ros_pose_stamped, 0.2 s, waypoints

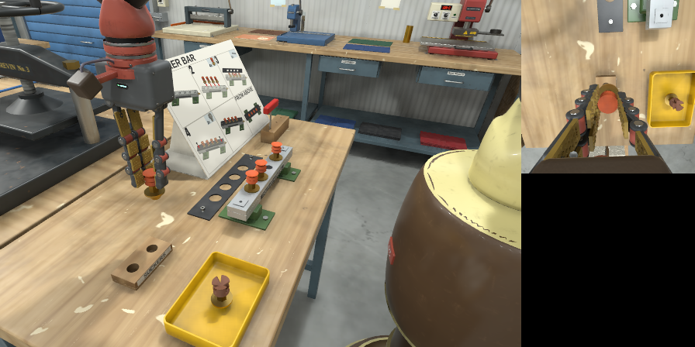R 639 164 167, 1 0 -100, -99 15 -1, 24. Camera 368 554 445, 19 -83 -53, -97 -24 2
pose: {position: {x: 0.6393, y: 0.1643, z: 0.1675}, orientation: {x: -0.651, y: 0.759, z: -0.003, w: 0.007}}
gripper: {position: 0.0237}

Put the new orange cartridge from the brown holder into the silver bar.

pose: {position: {x: 0.6134, y: 0.1181, z: 0.1769}, orientation: {x: -0.651, y: 0.759, z: -0.002, w: 0.004}}
gripper: {position: 0.0118}
